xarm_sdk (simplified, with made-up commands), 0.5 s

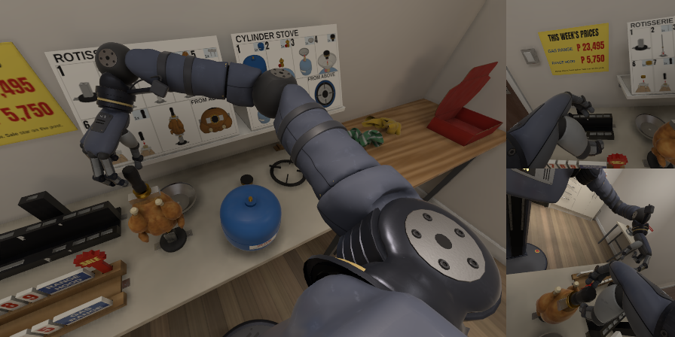R 527 -34 346, -1 0 -100, -50 86 0, 37, tips 15 21 124, 24 72 125, 6 73 125, -10 40 66, -21 39 60. L 540 221 339, 21 -52 -82, -98 -9 -19, 53, tips 15 -13 124, 23 -81 125, 6 -81 125, -10 -41 66, -21 -39 60. Base. Head -40 45. Camera 113 -53 662, 54 -46 -71, -64 -77 0
right.set_servo_cartesian([526.8, -33.5, 345.7, 179.8, -0.2, -149.9])
right.set_gripper_position(324)
right.move_thumb(14.7, 21.1, 123.8)
right.move_index(23.9, 72.4, 125.1)
right.move_middle(6.0, 72.8, 125.0)
right.move_ring(-9.5, 40.1, 65.7)
right.move_little(-20.9, 39.1, 59.6)
left.set_servo_cartesian([540.1, 221.2, 339.4, -166.7, -32.1, -91.9])
left.set_gripper_position(474)
left.move_thumb(14.8, -12.7, 124.2)
left.move_index(23.5, -81.3, 125.4)
left.move_middle(6.4, -81.0, 125.1)
left.move_ring(-9.9, -40.6, 66.4)
left.move_little(-21.5, -38.8, 59.9)
base.move(0.0, 0.0, 0.0)
head.move(-40.1, 44.9)

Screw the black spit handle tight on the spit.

right.set_servo_cartesian([526.0, -33.4, 346.1, 179.6, -0.3, -102.8])
right.set_gripper_position(215)
right.move_thumb(14.9, 23.5, 123.8)
right.move_index(22.8, 71.2, 125.1)
right.move_middle(7.0, 70.9, 125.0)
right.move_ring(-10.5, 40.1, 65.7)
right.move_little(-21.9, 39.1, 59.6)
left.set_servo_cartesian([539.8, 221.6, 339.8, -166.7, -32.2, -92.0])
left.set_gripper_position(473)
left.move_thumb(14.8, -12.5, 124.2)
left.move_index(23.3, -81.3, 125.4)
left.move_middle(6.3, -81.2, 125.1)
left.move_ring(-9.9, -40.7, 66.5)
left.move_little(-21.2, -39.3, 59.3)
base.move(-0.1, 0.0, 0.0)
head.move(-39.9, 44.9)
